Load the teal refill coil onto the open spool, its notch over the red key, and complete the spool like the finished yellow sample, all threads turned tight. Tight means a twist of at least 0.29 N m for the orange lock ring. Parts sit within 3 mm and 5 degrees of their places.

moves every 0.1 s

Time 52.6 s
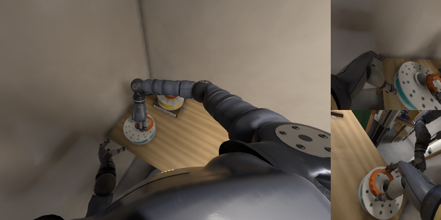C557 R470650324500600500499500400085t515497624i523597625m506597625r490542556l478541551e541588328 L436653292526566571595497468096t515512623i523395625m506394625r490460566l479461559e446617169 E480557

R486499498500494500500 L534513498510497495500e529495495
R483499498500493500500 L531520499509497495500e526496498
R482501499500493500500 L524527500507498496500e519499503
R483504499500493500500 L515531503504499497500e504505508
R486506499501494500500 L508532506e490511513
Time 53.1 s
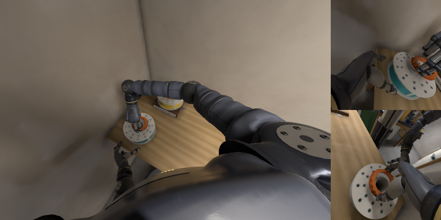C557 R461651323500600500512500401085t515497624i523597625m506597625r490542556l478541551e528587326 L449666292528554579595494471096t515512623i523395625m506394625r490460566l479461559e456616170 E480557

R490506499501496500500 L504523511e483513515
R495506499500498500500 L503512513e483511515
R499504500 L503504510e486507511
R500502500 L502502504e489504505
Rt502529500r500501500l500501500 Le493502502
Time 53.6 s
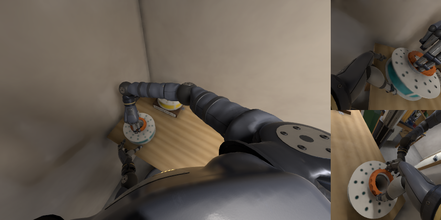C557 R459653323500600500514500401085t515497624i523597625m506597625r490542556l478541551e524587324 L450671297528555579595494471096t515512623i523395625m506394625r490460566l479461559e449621176 E480557

R500500499
hold
hold
R500502501501500501500
R500504501502500501500
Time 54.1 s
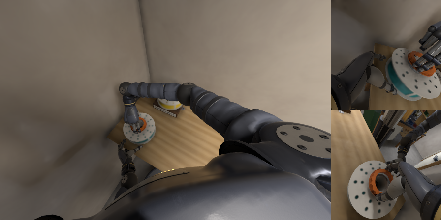C557 R459654323500600501514501401085t516497624i523597625m506597625r490543556l478542551e524588324 L450671297528555579595493471096t515512623i523395625m506394625r490460566l479461559e448621176 E480557

R500505500502500501500
R500505499502500500500 L500500500
R500505500
R500505500
R500504500
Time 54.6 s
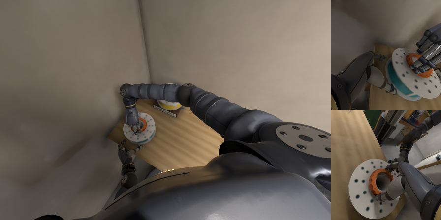C557 R459656323500600503514503401085t516497624i523597625m506597625r490543556l478542551e524589324 L450671297528555579595494471096t515512623i523395625m506394625r490460566l479461559e448621176 E480557

R500503500
Rt500529501
hold
hold
R500503500501509500500
R500503500501521500500
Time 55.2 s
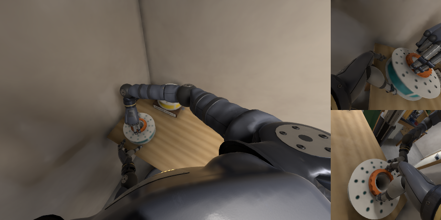C557 R459656323500600502510502401085t516496625i524596625m506596625r490543556l478542551e525589324 L450671297528555579595494471096t515512623i523395625m506394625r490460566l479461559e448621176 E480557

R501503500501535500500
R501503500501545500500e545512506
R501503500501551500500
R501503500501552500500
R501503500501551500500
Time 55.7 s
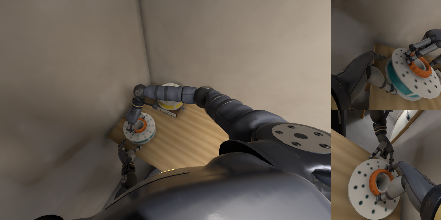C557 R459656323502600502437503422085t515496625i524596625m506596625r490543556l478542551e546595326 L450671297528555579595494471096t515512623i523395625m506394625r490460566l479461559e448621176 E480557

R501503500501550500500
R501503500501549500500
R501503500500548499500e524515486
R501503500500548499500
R501503499500549499500
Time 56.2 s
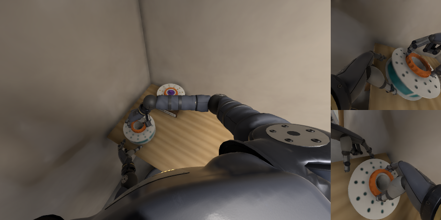C557 R459657323503600500400503499085t514496625i524596625m506597625r490543556l478542551e561602320 L450671297528555579595494471096t515512623i523395625m506394625r490460566l479461559e448621176 E480557

R501503499500551499500
R501503499500552499500
R501503499500552499500
R501503499500552499500t503528501
R501503499500553498500
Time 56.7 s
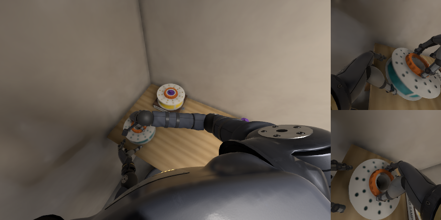C557 R459657323501600498439502579085t514497625i524597625m506597625r490543556l478542551e554618304 L450671297528555579595494471096t515512623i523395625m506394625r490460566l479461559e448621176 E480557

R501503499499553498500t504527501m499486500e458518470
R501502498499547499500t501513501i500493501m500493500
R501501498500537499500t499500500i500501500m500500501
R501498498499524499500t499498500i500501500m500502500
R501495498t499497500i500502500m500502500
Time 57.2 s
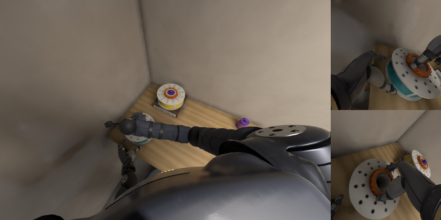C557 R459656323500600497507503600089t515496624i524599625m506600625r490543556l478542551e537623292 L450671297528555579595493471096t515512623i523395625m506394625r490460566l479461559e449621176 E480557

R501493499500497500500t499496500i500503501m500503500
R501491500500486500500t500494499i500506499m500507500r500499502l500499502
R500493500500472501500t501495499i500505499r500499504l500499503e525494519
R500497500501459501500m500504500r500497505l501498505e538490526
R501500500501451501500r500499506l501499503
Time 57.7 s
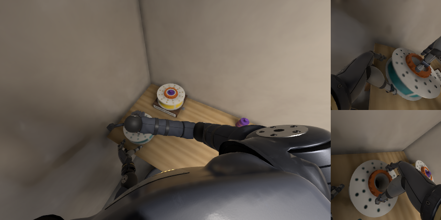C557 R459654323501600498472502596096t515489623i524606624m506607625r490541560l478541554e546621299 L450671297528555579595493471096t515512623i523395625m506394625r490460566l479461559e448621176 E480557

R501500500500448501500t500499500
R500500500500448502500m500499500r500501503l500500502
R500500500500449502500r500500502e530470533
R500500500500449501500r500500502
R500499501500450501500l500500502
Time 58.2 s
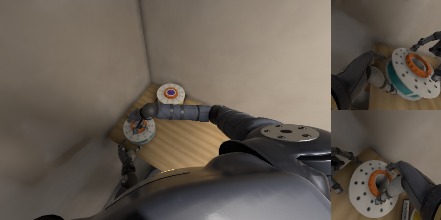C557 R459654323501600500406501534096t515488623i524606624m506606625r490540565l478540557e562608315 L450671297528555579595494471096t515512623i523395625m506394625r490460566l479461559e448621176 E480557

R500499501500452501500r500500501
R500499501500453501500
R500500501499453501500l501499501
R500500501499452501500
R499499500499451500500
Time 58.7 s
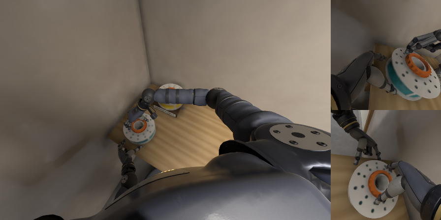C557 R459654323500600500414500450096t515488623i524606624m506606625r490540566l479539560e556595325 L450671297528555579595494471096t515512623i523395625m506394625r490460566l479461559e448621176 E480557

R499499500500450500500
R499501500500449500500
R500505500500448500500
R499507499500451500500t500507501i500491501m500494500
R499507500500460500500t500512501m500488500
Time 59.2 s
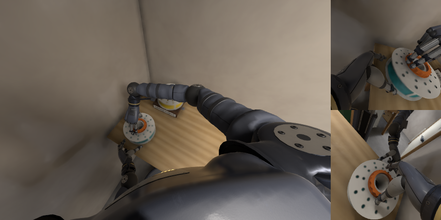C557 R459655323500600500488500401096t515489623i524604624m506605625r490540566l479539560e531591325 L450671297528555579595494471096t515512623i523395625m506394625r490460566l479461559e448621176 E480557

R500506500500471500500t500507501i500492501
R501503501500485500500t500501501i500495500m500495500
Rt499504503i500495501
Rt499516504i499491501m500494500r500500498l500500498
Rt500527503i499487502m500489500r500500497
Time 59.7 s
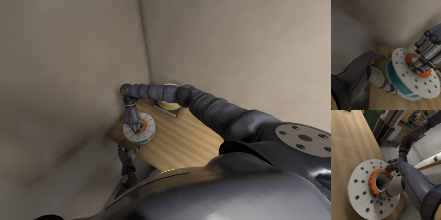C557 R459657323500600500514500401088t515494625i524597625m506596625r490540566l479539559e523589323 L450671297528555579595494471096t515512623i523395625m506394625r490460566l479461559e448621176 E480557

R500502500500503500500t501528503i499485502m500488500l501500497
R500503500501511500500t501527502i499484502m500487500r500500497
R500504499501523500500r500500497l501501497e521506506
R500505500500537500500
R501505500500547500500r500500497l500500498
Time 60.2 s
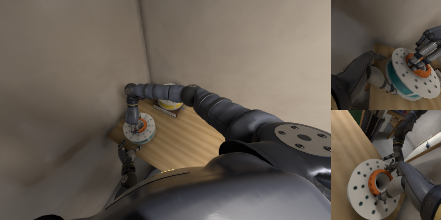C557 R459657323500600500484500401086t515495625i524596625m506595625r490540561l479540555e531591325 L450671297528555579595494471096t515512623i523395625m506394625r490460566l479461559e448621176 E480557

R501504500500552500500t501527502l500500498
R501504500500552500500r500501497l500500498e552512499
R501504500500551500500e547508498
R501504500500550500500t503527502i498485501r500501498l500501498e540509494
R501504500500549500500e533514488
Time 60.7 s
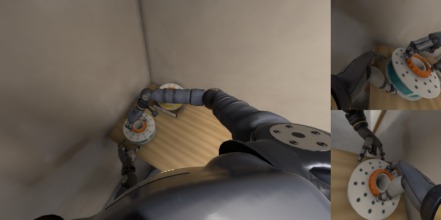C557 R459657323500600500412500452086t514495625i524596625m506595625r490541558l479540552e555597325 L450671297528555579595494471096t515512623i523395625m506394625r490460566l479461559e448621176 E480557

R501504500500547500500e525518484
R502504499500546500500t503526502r499501499l500501499e517523480
R502504499500547499500
R501504499500549499500
R501504499500551499500r500501499
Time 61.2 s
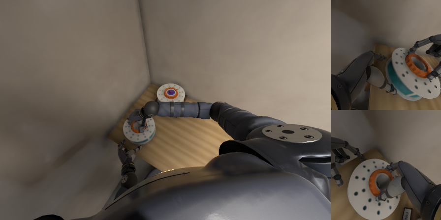C557 R459657323500600500403500526086t515496625i524597625m506596625r490542556l478542551e562609313 L450671297528555579595494471096t515512623i523395625m506394625r490460566l479461559e448621176 E480557

R501504499500552500500
R501504499500553500500
R501504499500553499500
R501504499500553499500t501524502e457517467
R501503498500547499500t500511502i499493501m500494500
